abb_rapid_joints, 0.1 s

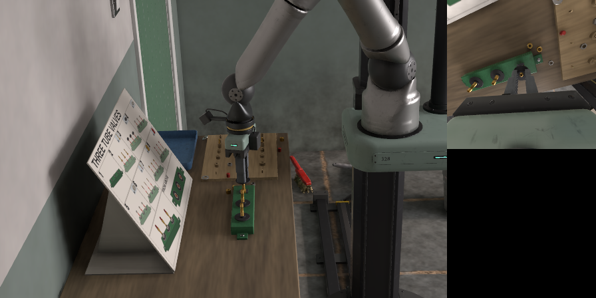R joints 36 33 -35 124 35 33 7, 210 -376 67, 0 0 -100, -97 24 0, 14. Torso joints 521. Base. Camera 1824 -294 893, -90 -7 -42, -5 100 -6
MoveAbsJ [35.9,32.7,-35.1,124.1,34.7,33.2,7.3], vmax, fine, tool0;
g_MoveTo 14.2;
Set_torso [521.2];
Set_base [0.0,0.0,0.0];

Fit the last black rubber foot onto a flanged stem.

MoveAbsJ [37.6,34.5,-33.0,124.3,36.7,31.1,5.6], vmax, fine, tool0;
g_MoveTo 8.9;
Set_base [0.1,0.0,0.0];
